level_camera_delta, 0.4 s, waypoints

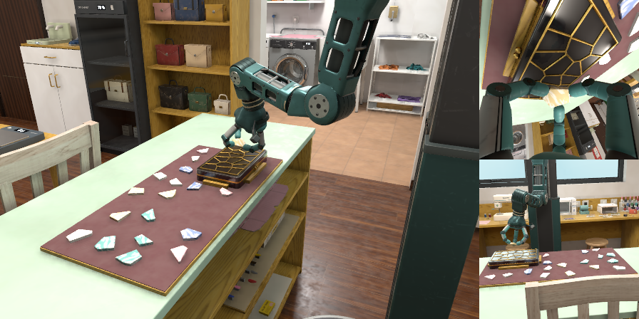R -8 408 1062, -35 86 38, -85 -46 26, 35, tips 0 -27 136, 22 13 136, -22 13 136. Base. Camera 506, 0 40 92, 100 0 0

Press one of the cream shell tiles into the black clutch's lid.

R525513561479458456485t500502499i498497499m502498499 B500500500
